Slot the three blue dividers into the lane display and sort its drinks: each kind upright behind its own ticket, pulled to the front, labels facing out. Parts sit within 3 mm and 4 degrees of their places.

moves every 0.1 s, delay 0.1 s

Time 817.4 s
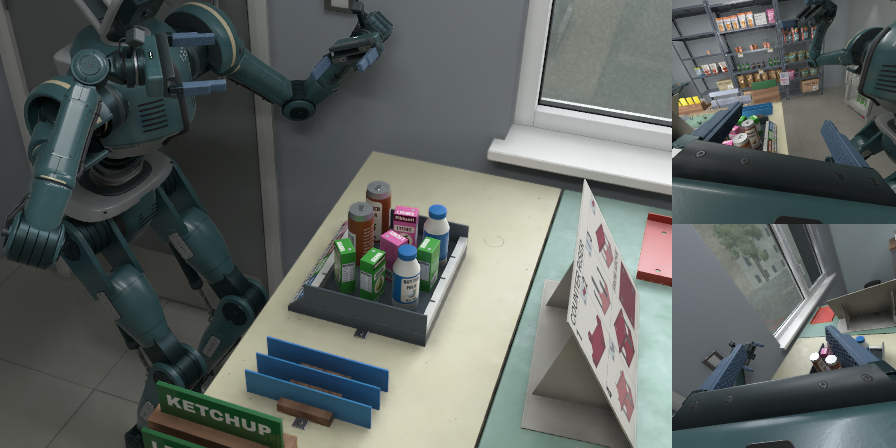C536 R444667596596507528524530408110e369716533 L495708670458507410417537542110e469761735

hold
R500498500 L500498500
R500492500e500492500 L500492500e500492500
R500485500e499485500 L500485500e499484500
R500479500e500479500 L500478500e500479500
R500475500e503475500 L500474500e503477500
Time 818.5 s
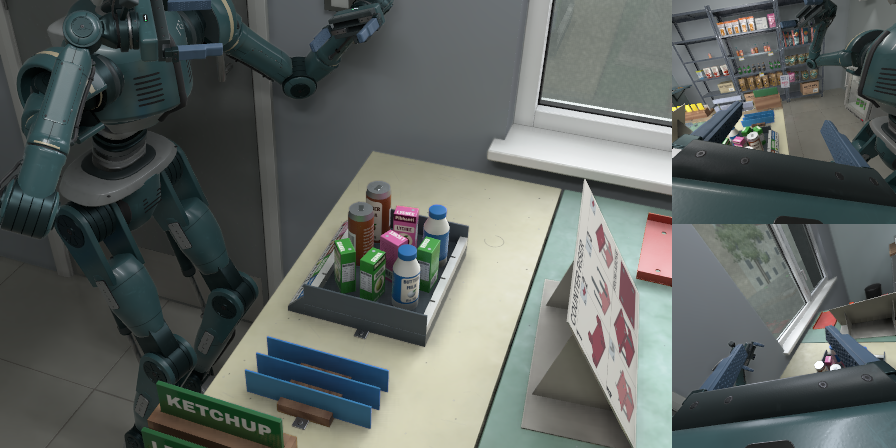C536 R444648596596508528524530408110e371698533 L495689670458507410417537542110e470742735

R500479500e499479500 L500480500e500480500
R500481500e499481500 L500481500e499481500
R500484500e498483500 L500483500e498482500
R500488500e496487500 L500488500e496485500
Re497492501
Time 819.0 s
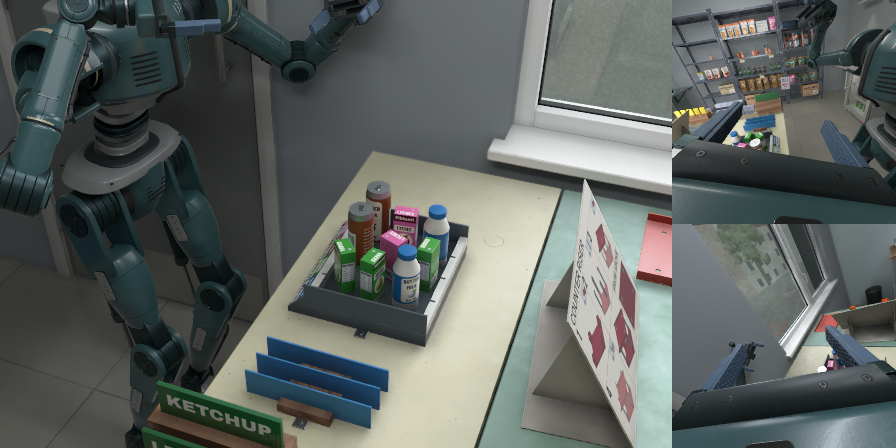C536 R444638596596508528524530408110e370688533 L495680670458507410417537542110e469732735

hold
hold
hold
hold
B501500500
L500499500 B507497503
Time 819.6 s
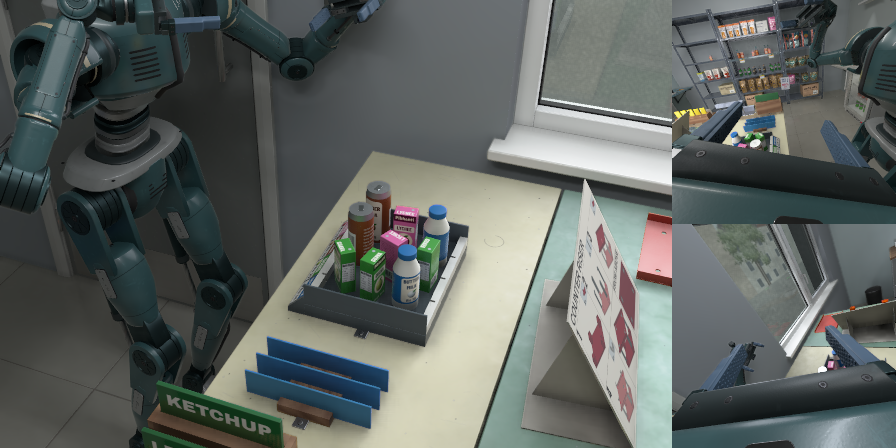C536 R444638596596508528524530408110e370688533 L495680670458507410417537542110e469732735

B520492508
B534487514
B545484519
B552481522
B556480523
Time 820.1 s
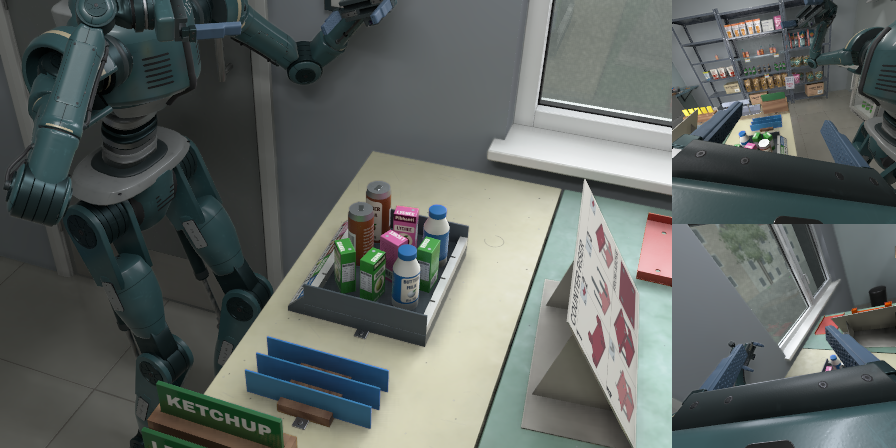C536 R458638586594507532529530409110e390688517 L506680663462507408415537538110e479732725

B554480522
B550482521
B540486517
B528490512
B514495506
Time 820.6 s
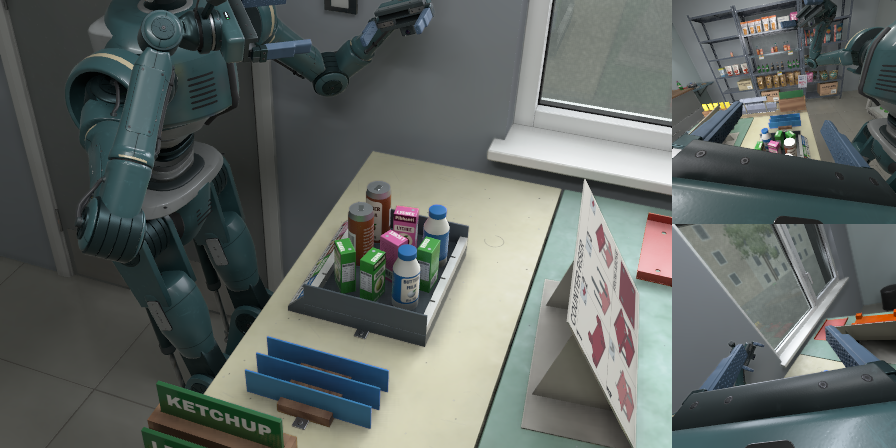C536 R484638571592508539535530411110e418688499 L525680651469507405412537531110e492732712

hold
hold
hold
hold
hold
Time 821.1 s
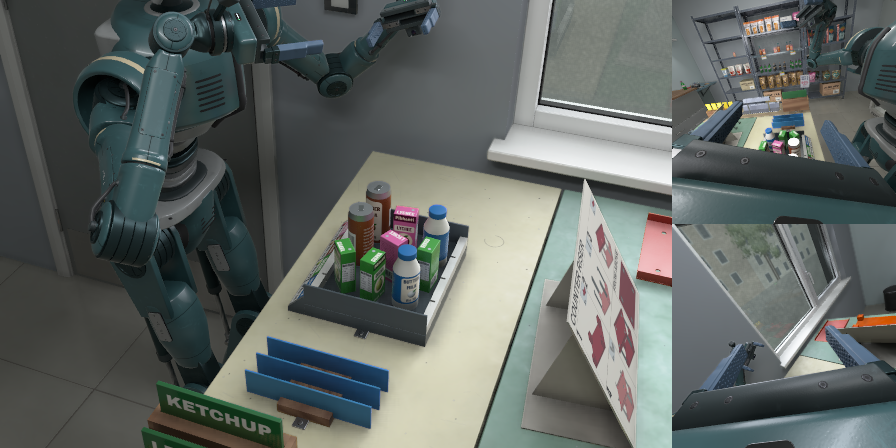C536 R485638571591507540536530412110e419688499 L526680651470507405412537531110e492732712

hold
hold
hold
R501501500500500500460
R503508500500500501460
R506516499501500502460
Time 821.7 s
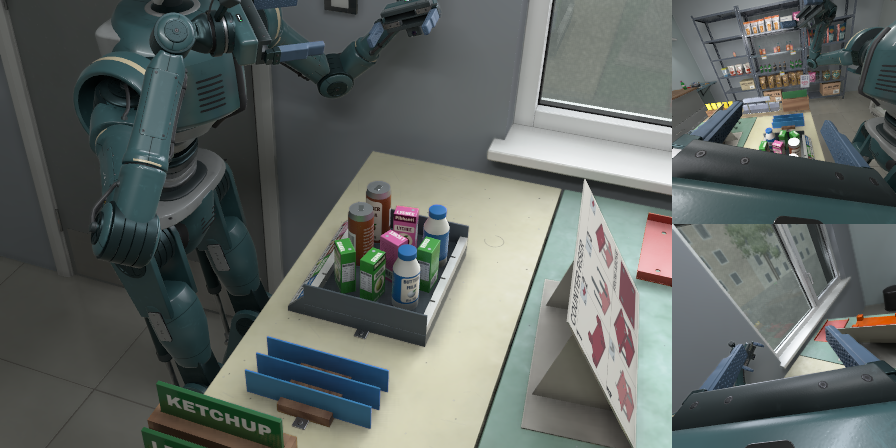C536 R485639571591508540536530412110e419688499 L526680651470507405412537531110e492732712

R510523498502500504500
R512528499502499506500
R513531499501499507500
R514532498501499507460
R514532498501499508460
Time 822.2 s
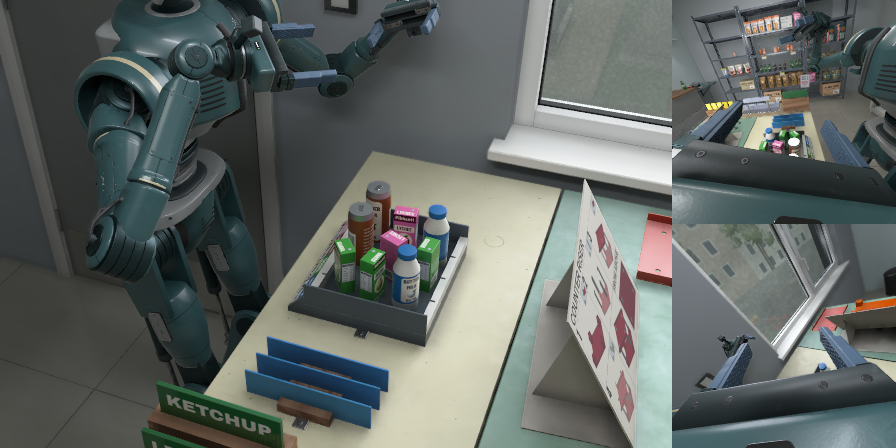C536 R492655570590516541533536413086e415697499 L526680651470507405412537531110e492732712

R514532498500499508461
R514532499499499508500
R513532498499499508500
R513533498499499509500
R513532498498498509500
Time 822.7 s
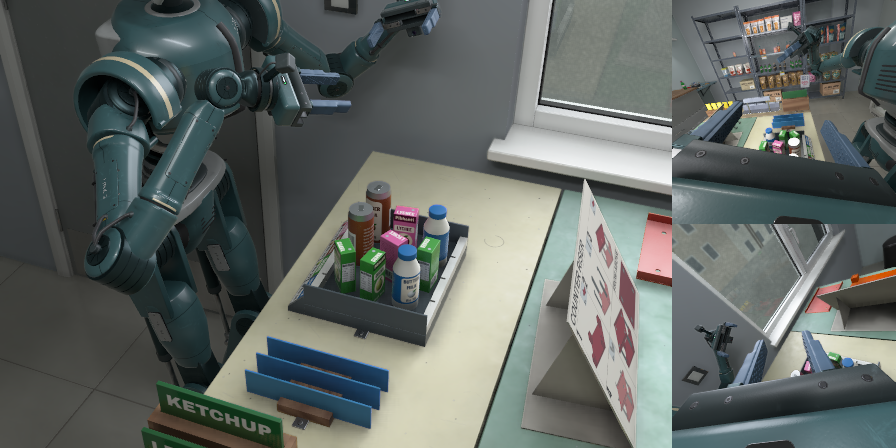C536 R499672569585530543529540413047e414703501 L526680651470507405412537531110e492732712

R514532498497498509500
R514533498496498508500
R514532498496498508500
R513532499495498508500
R513532499495498508500
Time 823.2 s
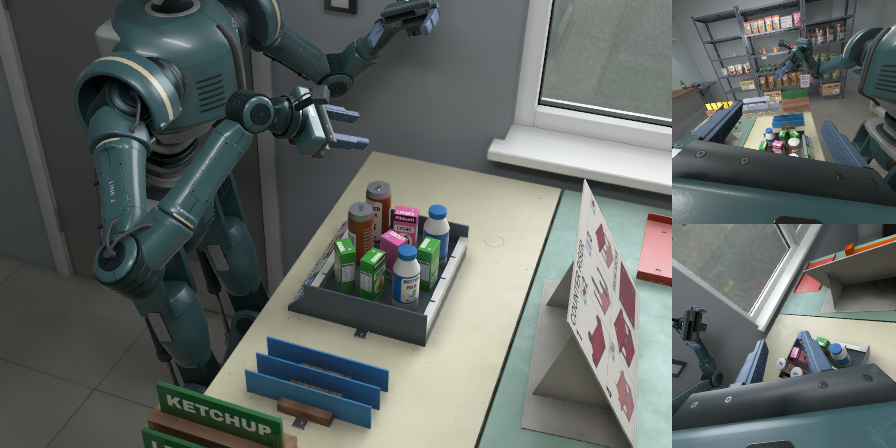C536 R507690568577546544527538412047e418707503 L526680651470507405412537531110e492732712

R514532498494498508500
R514532498493497508500
R514532498493497508500
R514532498493497507500
R514532498492497506500
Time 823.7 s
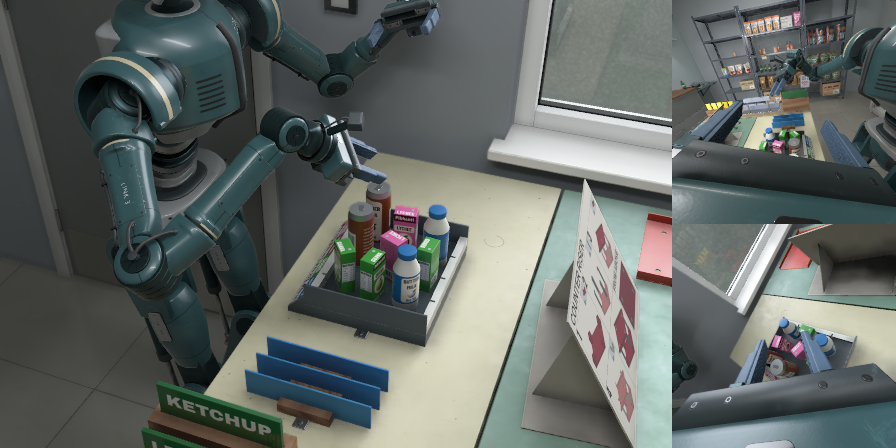C536 R514708567567562541527531409047e424710506 L526680651470507405412537531110e492732712

R513532498491497506500
R513532499491496506500
R513532498491496506500
R514532498490496505500
R514532499490496504500
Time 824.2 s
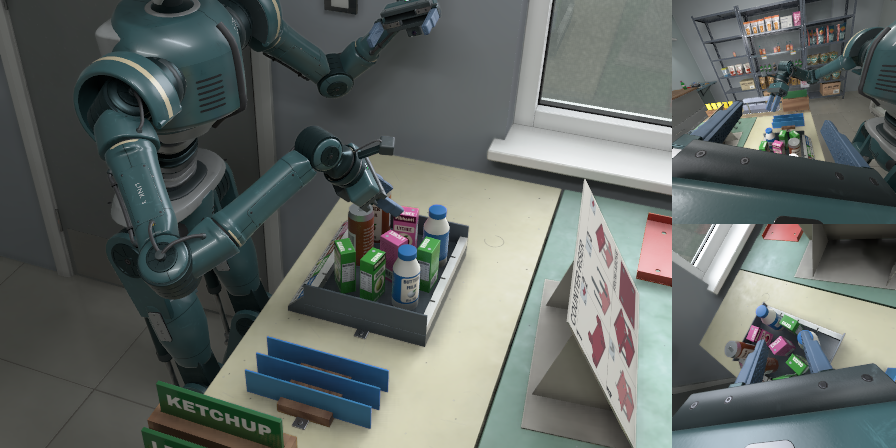C536 R522725566557575534531518407047e432712510 L526680651470507405412537531110e492732712

R514532499489496504500
R513531498489496503500
R512528498490495503500
R509523499492496502500
R507515499494498501500
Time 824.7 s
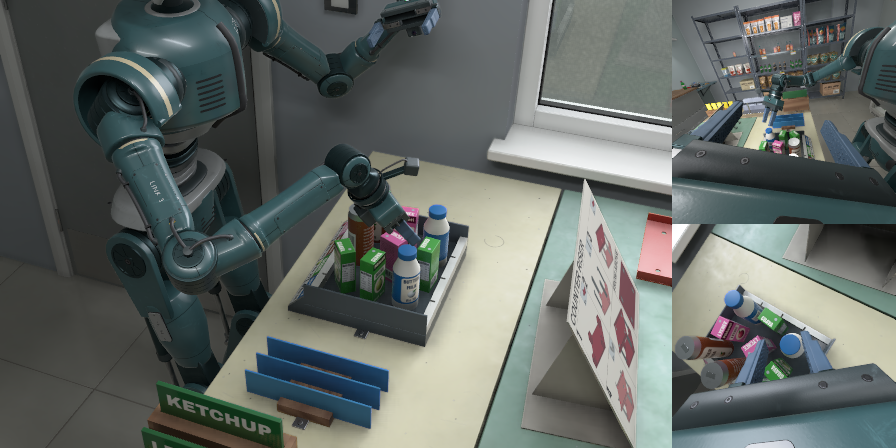C536 R528741566550583524538503408047e439714515 L526680651470507405412537531110e492732712

R503508500
R501502499
hold
hold
R499507501
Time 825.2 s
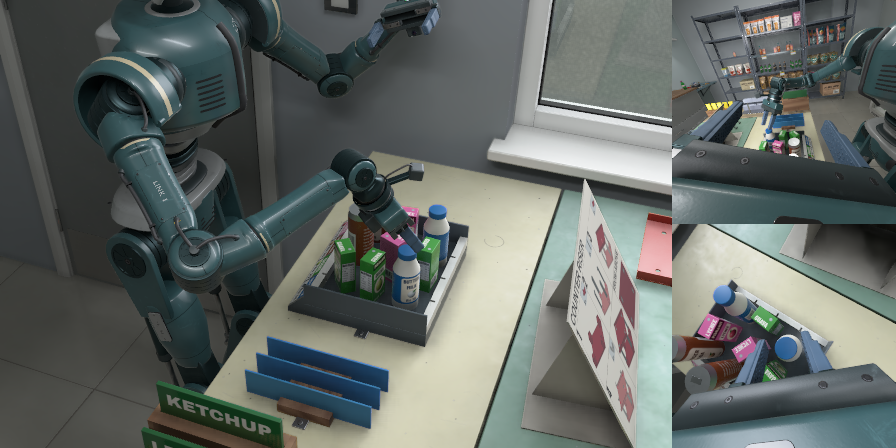C536 R529743566549584522539501408047e440714516 L526680651470507405412537531110e492732712

R498514501
R498518501
R499517500499500500500
R500512500
R501506500
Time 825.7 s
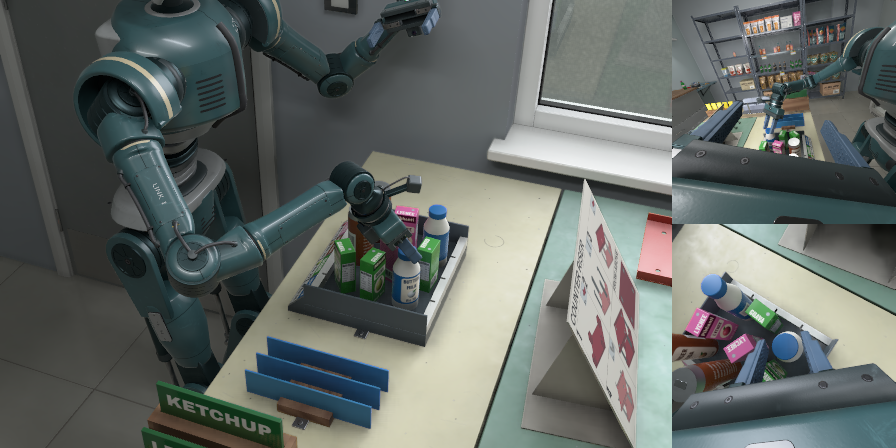C536 R529751566549584521539500408047e438717517 L526680651470507405412537531110e492732712

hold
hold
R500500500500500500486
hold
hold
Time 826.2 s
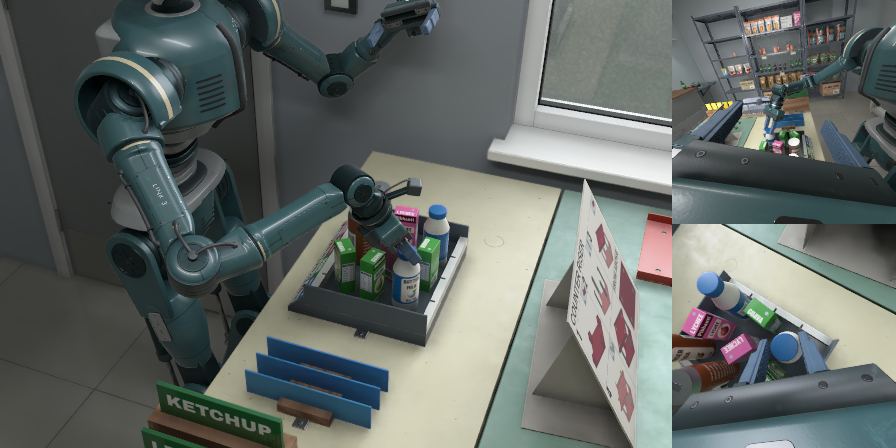C536 R529752566549584521539500408035e438718517 L526680651470507405412537531110e492732712

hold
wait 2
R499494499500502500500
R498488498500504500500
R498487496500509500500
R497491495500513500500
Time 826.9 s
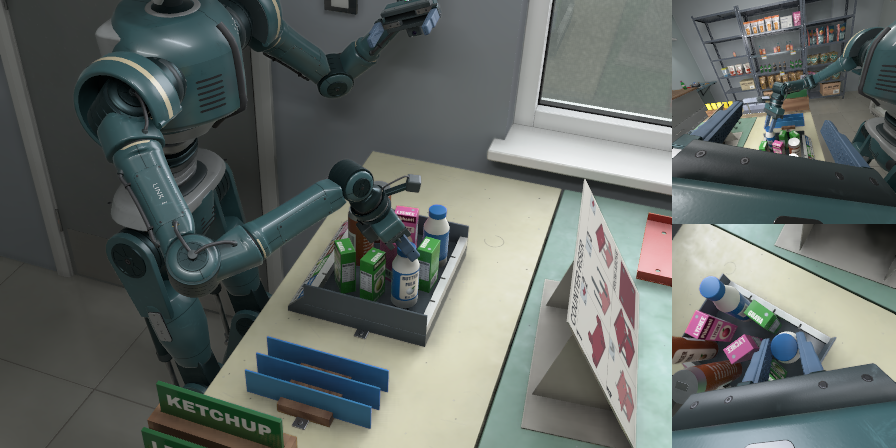C536 R528748565551584517532500405035e438717516 L526680651470507405412537531110e492732712

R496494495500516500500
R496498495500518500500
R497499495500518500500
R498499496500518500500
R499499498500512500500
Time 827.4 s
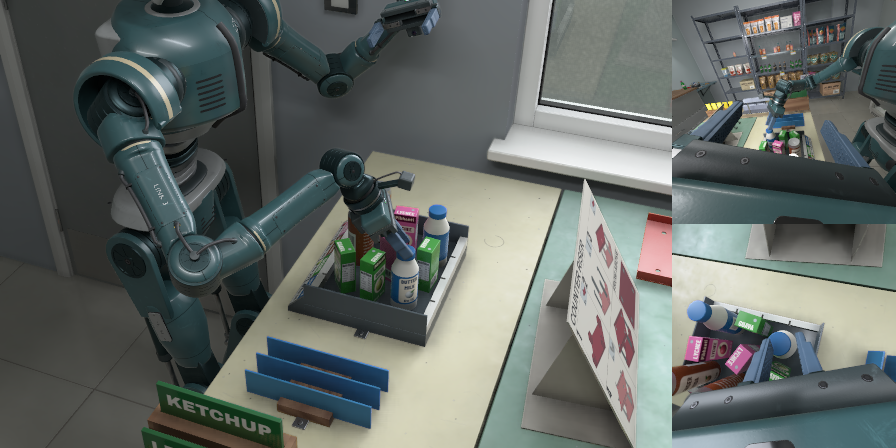C536 R526746562554584500500500400033e439719518 L526680651470507405412537531110e492732712

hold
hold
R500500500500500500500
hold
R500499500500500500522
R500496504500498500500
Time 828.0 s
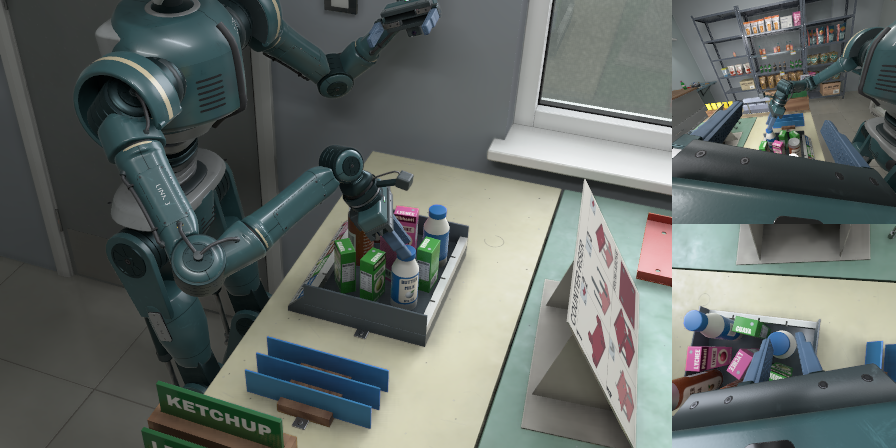C536 R526746562554584498496500400037e439719519 L526680651470507405412537531110e492732712

R501491509500495500500
R502491515500490501500
R502493519500485501500
R502497521500482502500
R502498523500482502500
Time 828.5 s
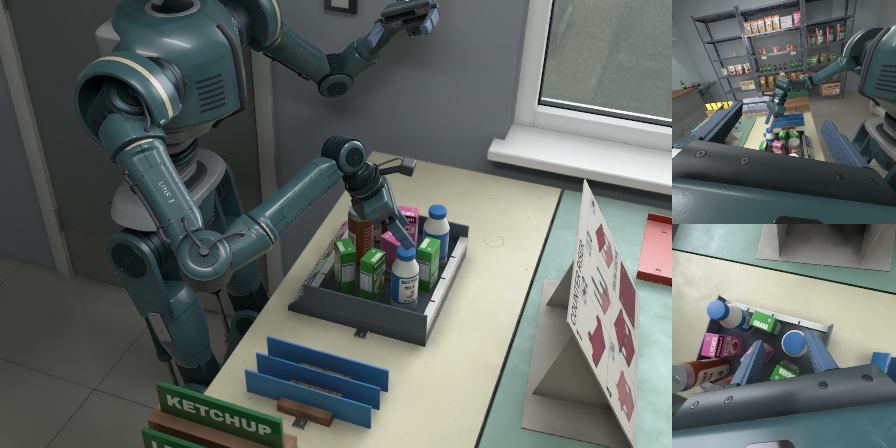C536 R527742570551585509518500402055e443717520 L526680651470507405412537531110e492732712

R502499524500482501500
R502500523500481501500
R502501523500481501500
R501502523499482501500
R502502523499482501500
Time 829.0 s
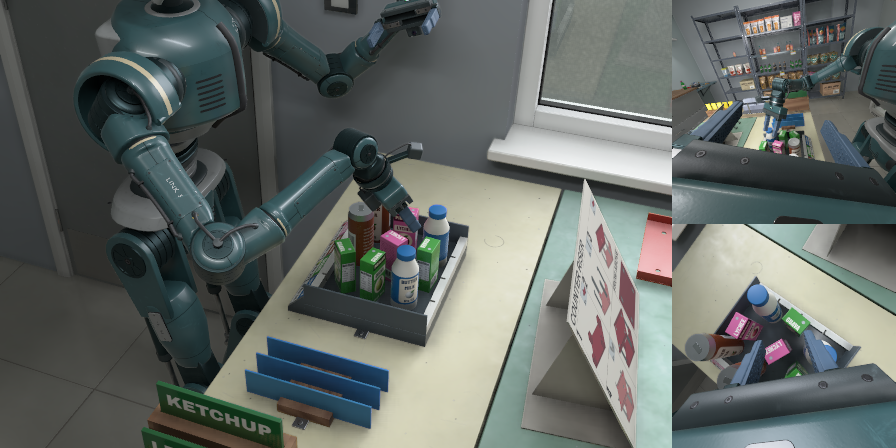C536 R528743583543587525550500413055e448715523 L526680651470507405412537531110e492732712

R502502523499481501500
R502503523499481501500
R502504522499482501500
R502504523499482501500
R502505523499481501500
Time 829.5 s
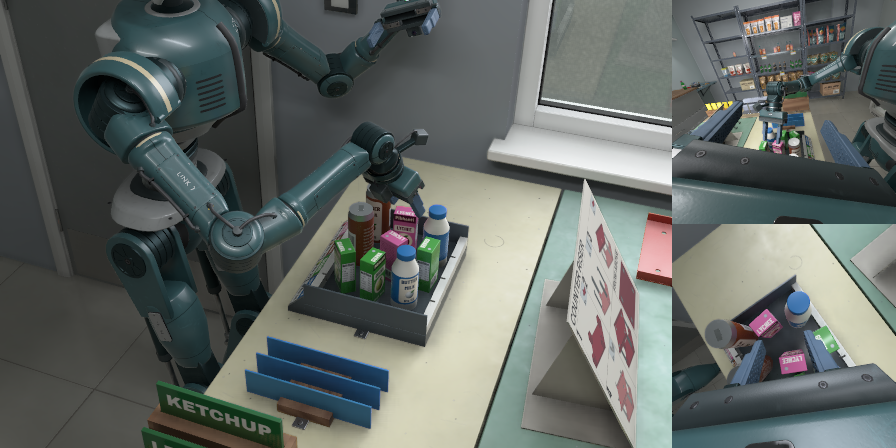C536 R529744596530588537577500436055e456714529 L526680651470507405412537531110e492732712

R502506522499481501500
R502507521499482501500
R501509520499482501500
R501511519499483500500
R501510514499486500500
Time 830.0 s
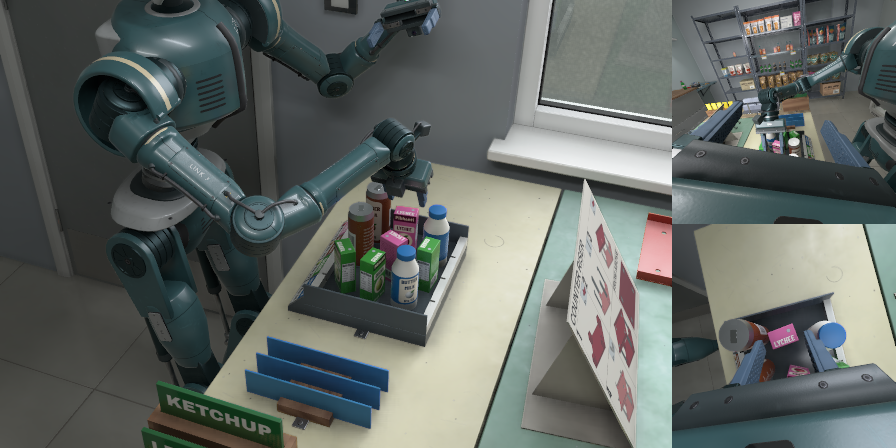C536 R530749607515589543594501466055e463712538 L526680651470507405412537531110e492732712

R501509508499490500500
R500505503500495500500
R500502500
R500500500500500500500
hold
R500501500
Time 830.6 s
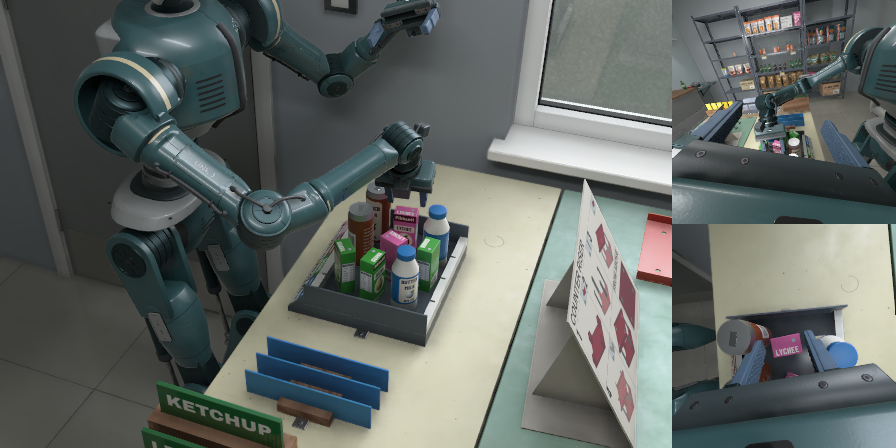C536 R530751609510589544597501475055e464712541 L526680651470507405412537531110e492732712

R500508500
R500517500
R500522500
R500523500
R500516500
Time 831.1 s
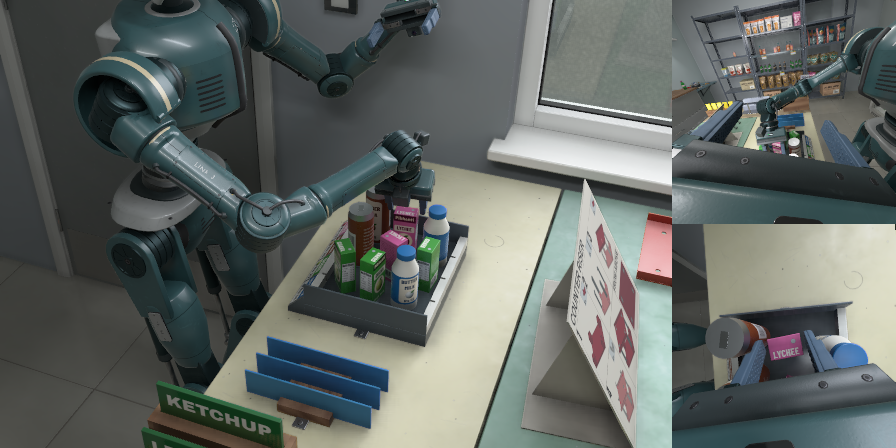C536 R530759609510589544597501475055e463716542 L526680651470507405412537531110e492732712

R500508500
R500503500
hold
R500500500500500500492
hold
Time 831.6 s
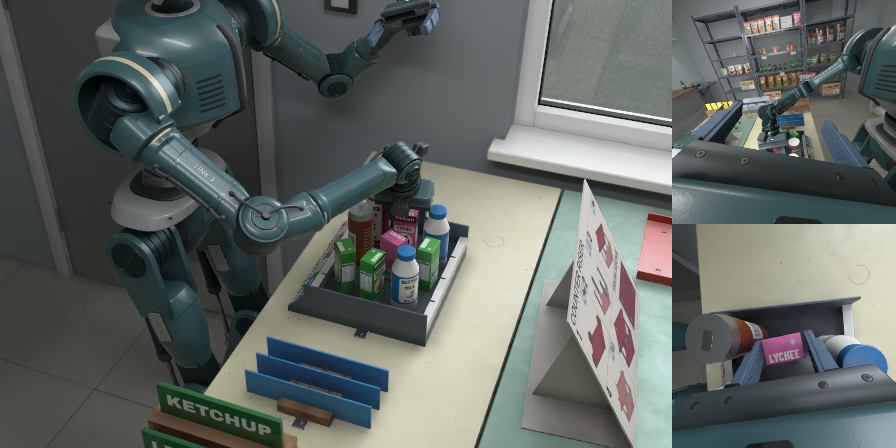C536 R530762609511589544597501475055e463717542 L526680651470507405412537531110e492732712

hold
hold
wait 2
R500500500500500500503
hold
hold
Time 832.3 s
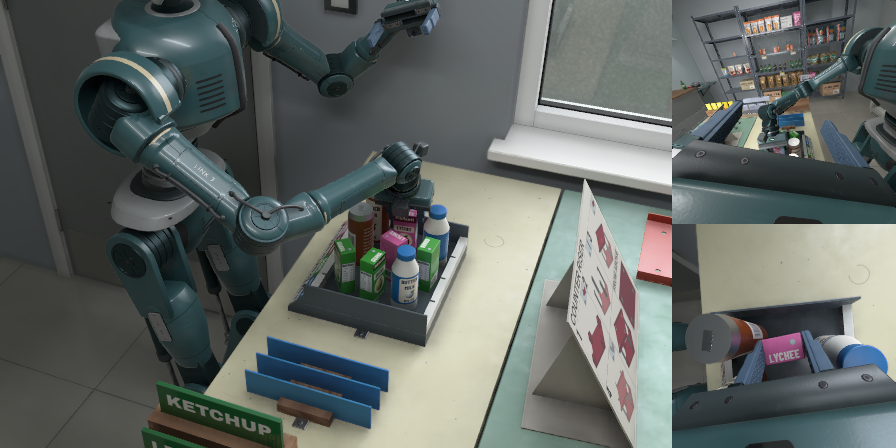C536 R530762609511589544597501475050e463717542 L526680651470507405412537531110e492732712

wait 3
R500500500500500500497
hold
hold
R500500500500500500497
hold
hold
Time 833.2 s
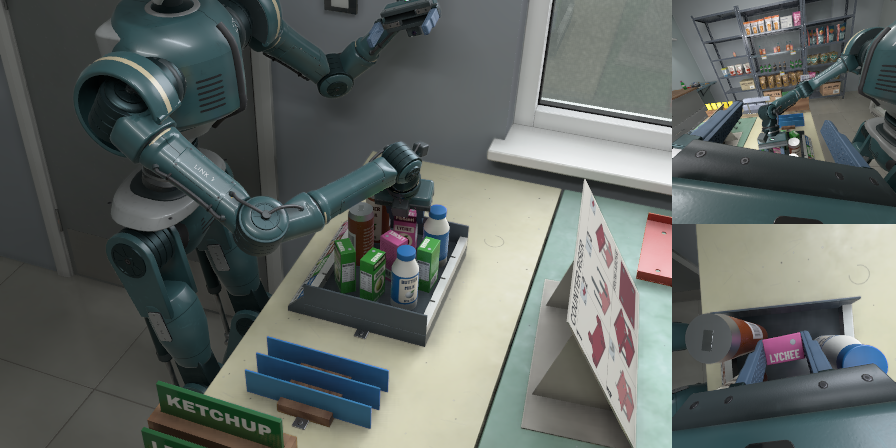C536 R530762609511589544597501475046e463717542 L526680651470507405412537531110e492732712

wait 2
R500492500500502500500
R500484500500504500500
R501480500500509500500
R500482500500514500500
R500483500500516500500
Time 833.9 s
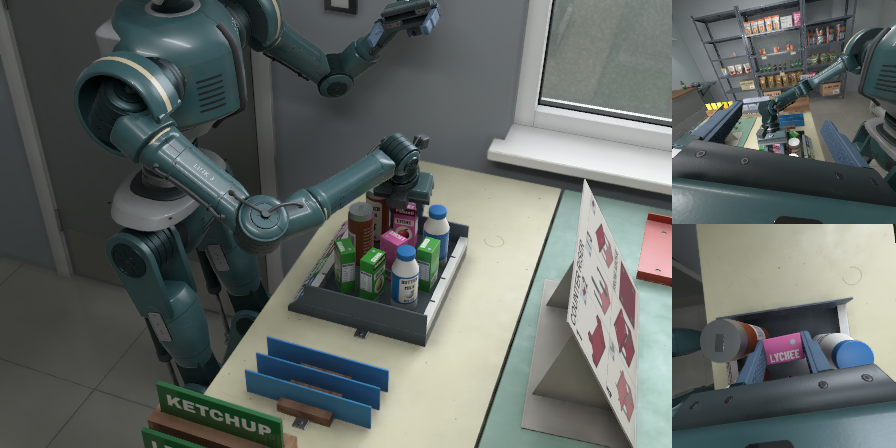C536 R530756609515589542594501466046e463715540 L526680651470507405412537531110e492732712

R500483500500518500500e498500497
R500483500500518500500
R500483500500518500500
R501483500500519499500
R500484500500519500500
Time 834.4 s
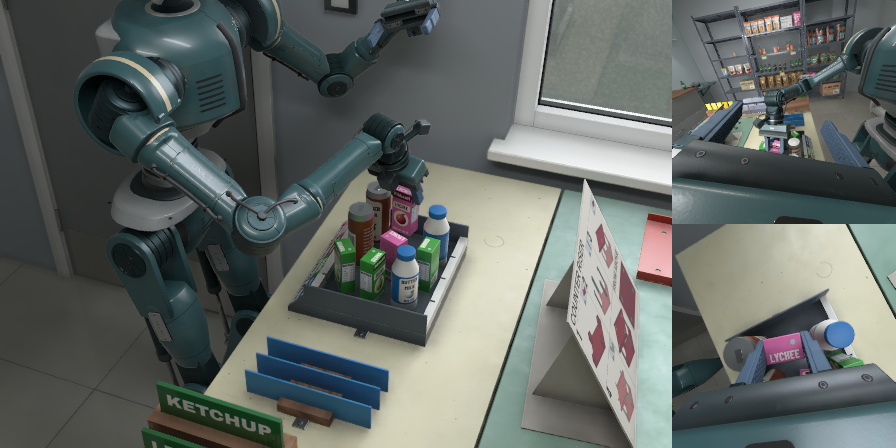C536 R530747609528589535577500437046e462714539 L526680651470507405412537531110e492732712

R500484500500518500500
R500483500500518500500
R500484501500517500500
R501487501501516500500
R504494503501516500500
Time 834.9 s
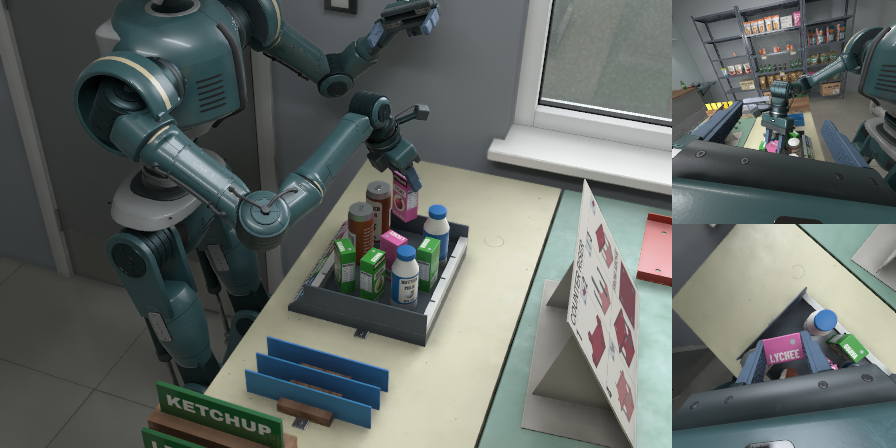C536 R530738609538589523552500415046e465712541 L526680651470507405412537531110e492732712

R508502505500517500500
R508509506499518500500
R506513504500518500500
R505514503500518500500
R503515502500518500500
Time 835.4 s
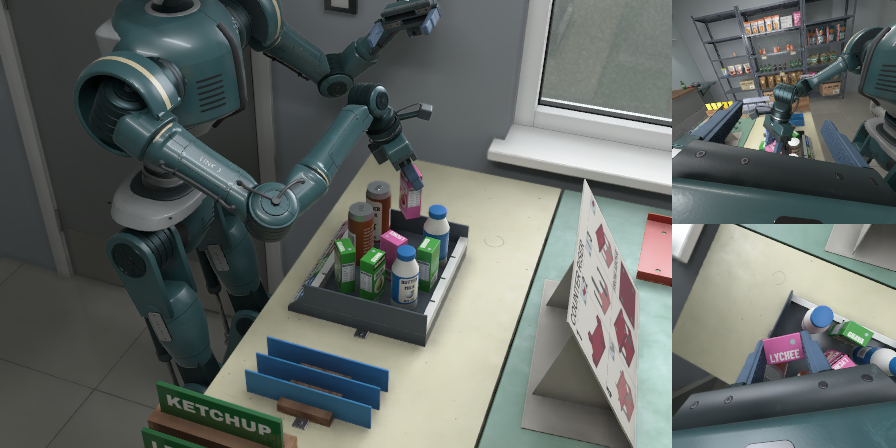C536 R534742611544589510521500402046e467714549 L526680651470507405412537531110e492732712

R502515502500518500500
R502515501500518500500e502504512
R501515502500518500500e504498510
R501516501500518500500e506495509
R501514501500518499500e506494509
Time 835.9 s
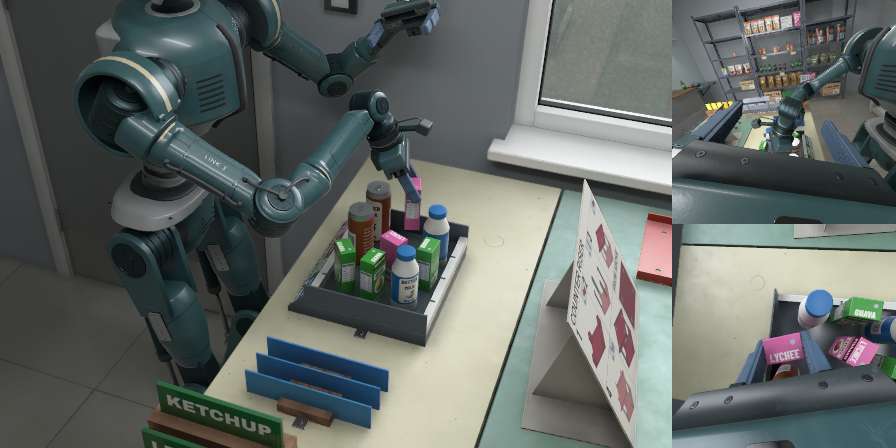C536 R535750612544589494487500401046e469714555 L526680651470507405412537531110e492732712

R500514500500517500500e506494509
R500510500500513500500e505494508
R500507500500509500500e503496505
Re502498503
R499501500500501500500
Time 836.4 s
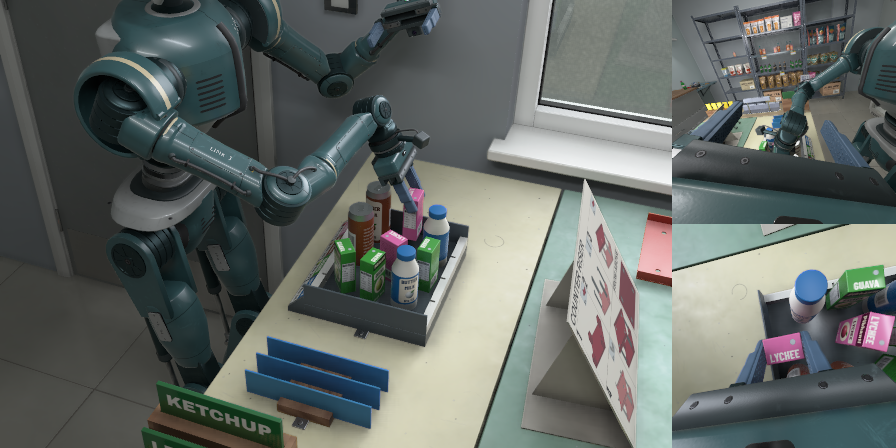C536 R535756612542589483463500407046e471712559 L526680651470507405412537531110e492732712

hold
hold
R500505499
R500510499
R500512499500501501500
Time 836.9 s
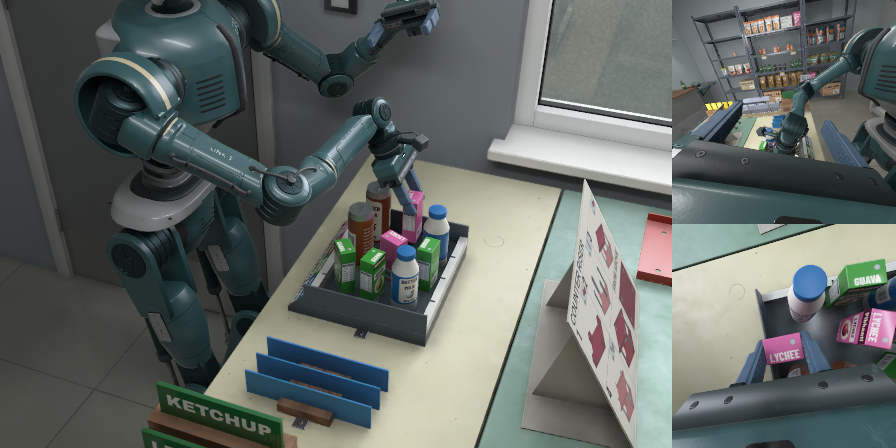C536 R535759612542589483463499407046e471713559 L526680651470507405412537531110e492732712

R500510500
R500507501
R500503501500500500514
R500501500
hold
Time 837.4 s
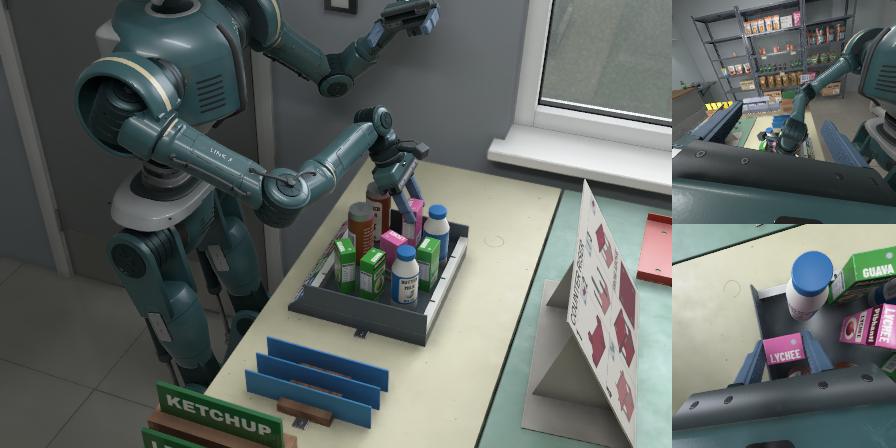C536 R535762612541589483462499407058e470714560 L526680651470507405412537531110e492732712

hold
hold
hold
R500492500
R500482500
R500473500e505486495
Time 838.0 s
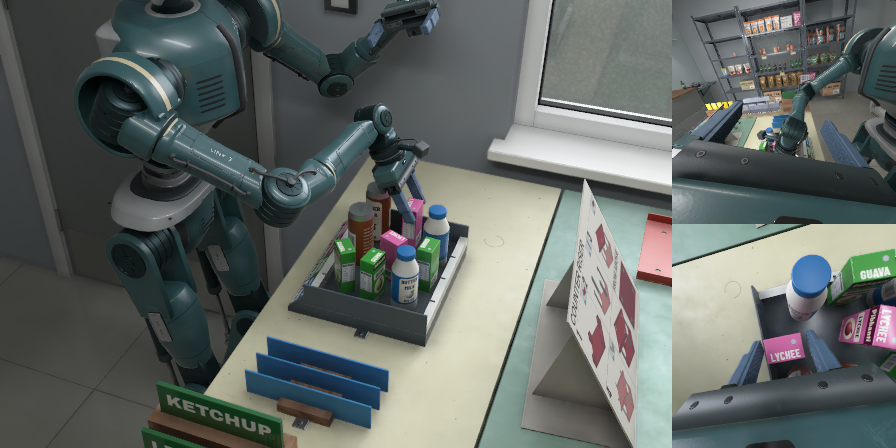C536 R535759612541589483462499407060e471713559 L526680651470507405412537531110e492732712

R497470498500499500504e507479491
R486470493500499499500e503481481
R475473487500499499500e499482472
R465479482499498499500e495484467
R459483480499497498500e491482462
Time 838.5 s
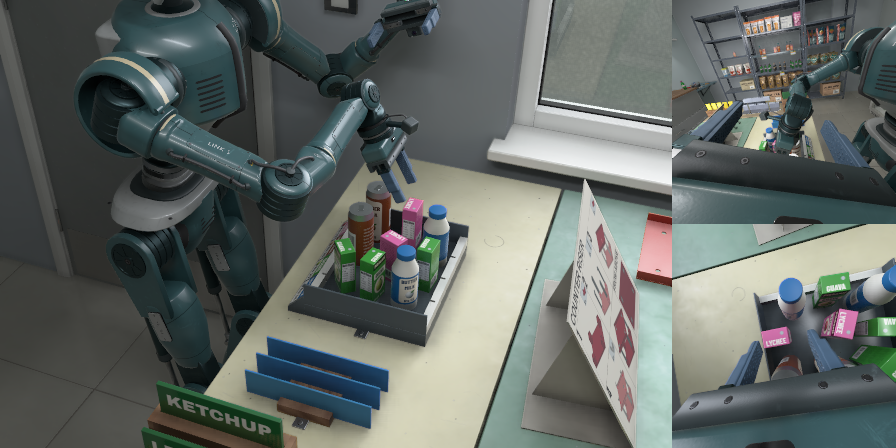C536 R526744607543589483464500407064e472703548 L526680651470507405412537531110e492732712

R457490479499497498500e489484465
R460497480499498499500e486493468
R471505486e488502480
R482510491500499500500
R492508497
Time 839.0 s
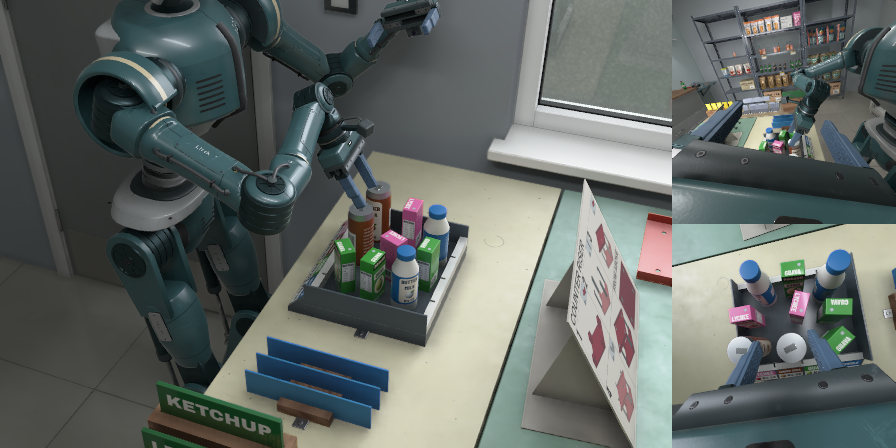C536 R508743598547587484468500405064e466700534 L526680651470507405412537531110e492732712

hold
hold
hold
R500506499
R500513499
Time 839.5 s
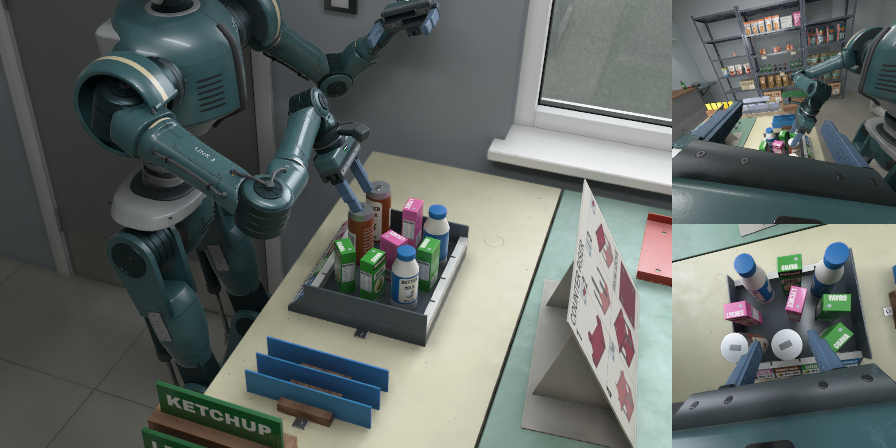C536 R507744598546587485468500405064e465701534 L526680651470507405412537531110e492732712

R501521499499501500500
R500525500
R500523501
R500517500
R500510500
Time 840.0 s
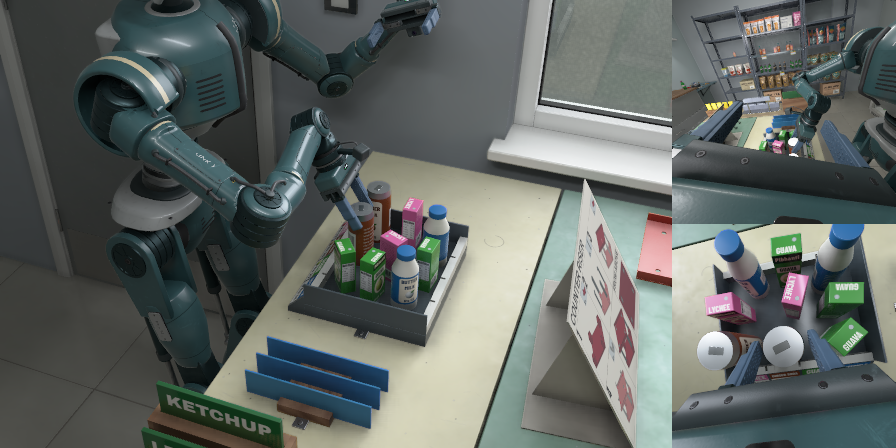C536 R508756598546587483468499405064e463706534 L526680651470507405412537531110e492732712

R500505500
R500502500
hold
R500500500500500500482
hold
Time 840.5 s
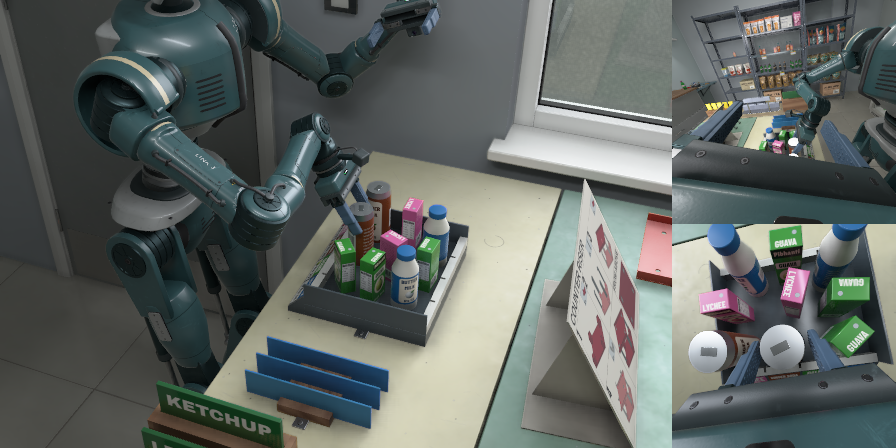C536 R508757598546587483468499405061e463707534 L526680651470507405412537531110e492732712

hold
hold
hold
hold
R500494500501498500500
R500488500501496500500
